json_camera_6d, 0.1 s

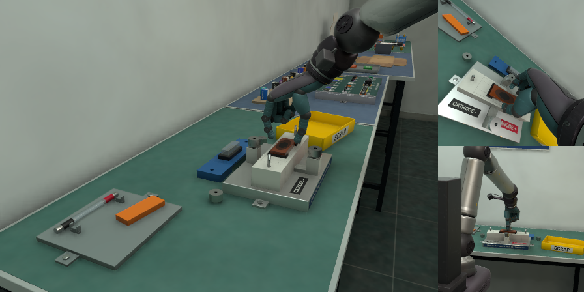R 135 -23 748, 0 93 37, -88 -17 43, 26, tips 15 19 125, 15 75 126, 6 44 74, -10 40 67, -21 39 60. Camera 346, 0 -93 -36
{"arm": {"position": [0.135, -0.023, 0.748], "rotation": [-0.466, 0.328, -0.822, -0.885, -0.168, 0.435], "gripper": 0.026, "thumb": [0.015, 0.019, 0.125], "index": [0.015, 0.075, 0.126], "middle": [0.006, 0.044, 0.074], "ring": [-0.010, 0.040, 0.067], "little": [-0.021, 0.039, 0.060]}}

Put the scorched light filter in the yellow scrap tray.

{"arm": {"position": [0.136, -0.011, 0.751], "rotation": [-0.436, 0.330, -0.837, -0.900, -0.155, 0.408], "gripper": 0.026, "thumb": [0.015, 0.019, 0.125], "index": [0.015, 0.075, 0.126], "middle": [0.006, 0.044, 0.074], "ring": [-0.010, 0.040, 0.067], "little": [-0.021, 0.039, 0.060]}}
